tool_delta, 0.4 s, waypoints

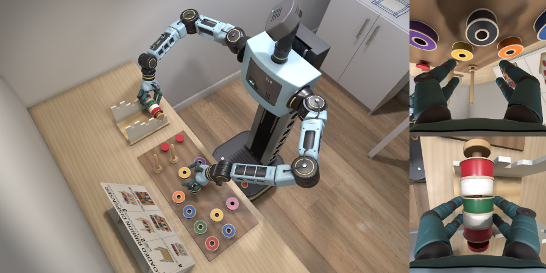R -230 1220 930, -1 91 -41, -77 -26 -57, 48, tips 19 -31 130, 19 33 131, -19 32 131, -19 -32 131. L -15 1235 528, -61 77 20, -31 0 -95, 72, tips 19 44 131, 19 -44 131, -19 -44 131, -19 44 131. Base. Camera 1333, 3 86 52, 100 -4 0

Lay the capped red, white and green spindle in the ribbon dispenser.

R497495508501501500485t500520495i500468489m500467488r500533488 L500500500500500500499t500500500i500499500m500500500r500500500 B500500500
